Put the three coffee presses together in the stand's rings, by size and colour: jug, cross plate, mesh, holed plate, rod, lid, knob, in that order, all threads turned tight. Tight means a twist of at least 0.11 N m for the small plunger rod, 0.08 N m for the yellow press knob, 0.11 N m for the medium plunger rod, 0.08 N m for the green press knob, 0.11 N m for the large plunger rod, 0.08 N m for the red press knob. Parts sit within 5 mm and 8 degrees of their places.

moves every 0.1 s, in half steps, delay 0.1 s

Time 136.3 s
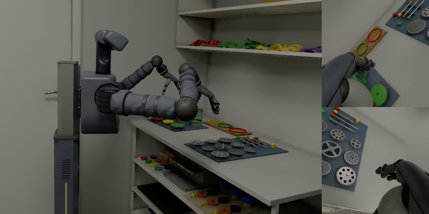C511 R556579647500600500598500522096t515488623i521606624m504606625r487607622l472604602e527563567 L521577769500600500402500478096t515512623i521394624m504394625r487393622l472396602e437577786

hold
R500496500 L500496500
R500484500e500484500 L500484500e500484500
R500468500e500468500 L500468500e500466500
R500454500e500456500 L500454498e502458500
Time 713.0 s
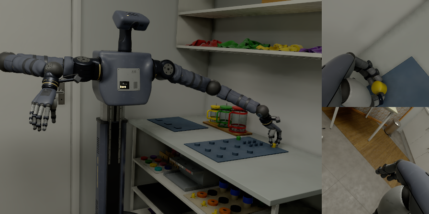C511 R397583561500600500497500400096t515488623i521606624m504606625r487607622l472604602e329531630 L671636720500600500412500453018t515469624i524436625m506435625r490459557l478459552e579561740

hold
L500498500
L500478500r500498499
L500454500
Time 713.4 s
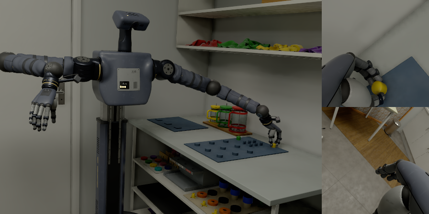C511 R397583561500600500497500400096t515488623i521606624m504606625r487607622l472604602e329531630 L671636720500600500412500453018t515469624i524436625m506436625r490458556l478458551e579561740

L500428500
L500410500
L500396500
L500388500
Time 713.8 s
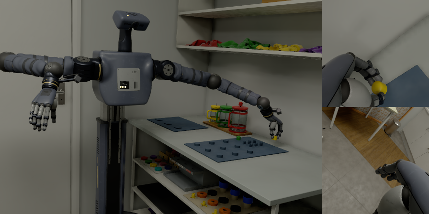C511 R397583561500600500496500400096t515488623i521606624m504606625r487607622l472604602e329531630 L671622720500600500412500453018t515469624i524436625m506436625r490457556l478458551e580550745

L500386500e499400506
L498388500e495416505
L498398500e491436506
L500414500
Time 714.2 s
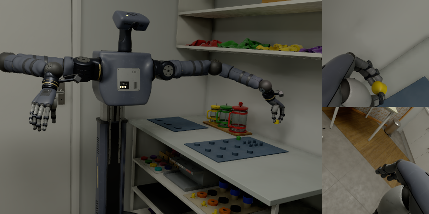C511 R397583561500600500496500400096t515488623i521606624m504606625r487607622l472604602e329531630 L671597720500600500412500453018t515469624i524436625m506436625r490457556l478458551e580530747

L500438500
L500456500
L502476500
hold
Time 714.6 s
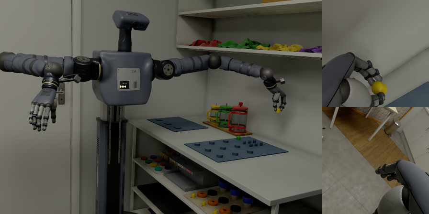C511 R397583561500600500497500400096t515488623i521606624m504606625r487607622l472604602e329531630 L671582720500600500412500453018t515469624i524436625m506436625r490457556l478458551e578522747

hold
hold
hold
hold
Le499518506
